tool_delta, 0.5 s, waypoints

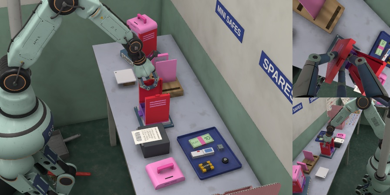R 28 1102 1356, 33 94 7, 31 -3 -95, 7, tips 0 -17 145, 3 6 145, -7 6 143. Base. Camera 2057, 0 65 76, 100 0 0

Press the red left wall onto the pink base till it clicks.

R500500499500499500526t500490501i519506501m489505503 B500500500
